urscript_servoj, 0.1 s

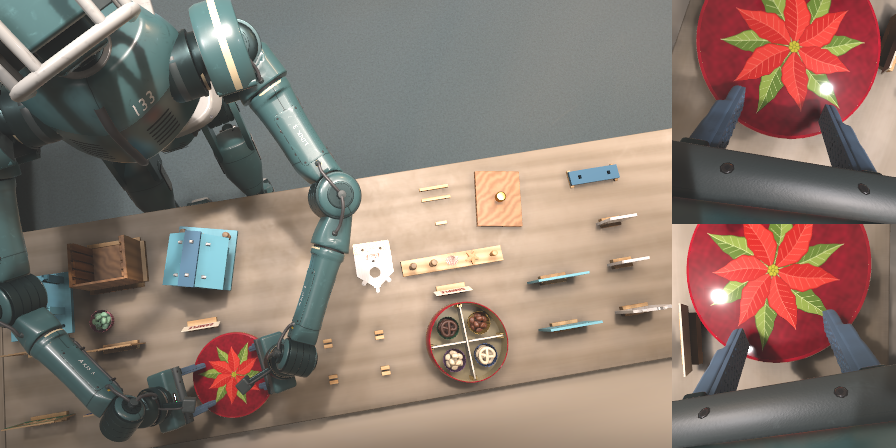R joints 63 17 -59 56 -99 78 -62, 586 -64 72, -1 47 -88, 100 2 0, 70. L joints 71 20 -77 56 -84 70 -61, 585 61 73, -1 -47 -88, -100 1 0, 70. Torso joints 408. Base. Camera 556 249 1182, -19 6 -98, 32 95 0
servoj([1.0979, 0.2970, -1.0340, 0.9754, -1.7244, 1.3691, -1.0794]) # right
rq_move(93) # right
servoj([1.2334, 0.3471, -1.3460, 0.9851, -1.4645, 1.2204, -1.0582]) # left
rq_move(93) # left
set_torso([0.408])
set_base([0.000, 0.000, 0.0000])

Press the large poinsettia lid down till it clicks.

servoj([1.0954, 0.2948, -1.0352, 0.9699, -1.7252, 1.3656, -1.0837]) # right
servoj([1.2299, 0.3451, -1.3468, 0.9805, -1.4659, 1.2168, -1.0623]) # left
